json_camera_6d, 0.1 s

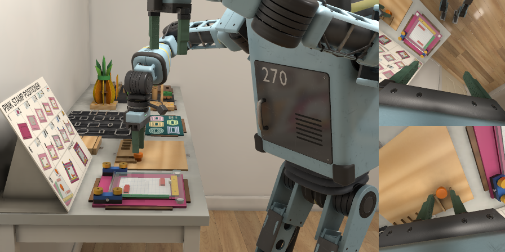R -163 67 1532, -4 97 26, -20 24 -95, 39. L -48 -175 1062, -4 97 25, 54 23 -81, 110. Base. Camera 1325, 4 -97 -25
{"right": {"position": [-0.163, 0.067, 1.532], "rotation": [0.979, 0.086, -0.185, -0.201, 0.243, -0.949], "gripper": 0.039}, "left": {"position": [-0.048, -0.175, 1.062], "rotation": [0.838, -0.107, 0.535, 0.545, 0.229, -0.807], "gripper": 0.110}, "base": [0.000, 0.000, 0.000]}

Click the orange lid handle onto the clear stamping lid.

{"right": {"position": [-0.164, 0.076, 1.535], "rotation": [0.979, 0.086, -0.185, -0.201, 0.243, -0.949], "gripper": 0.040}, "left": {"position": [-0.048, -0.175, 1.062], "rotation": [0.838, -0.107, 0.535, 0.545, 0.229, -0.807], "gripper": 0.110}, "base": [0.000, 0.000, 0.000]}
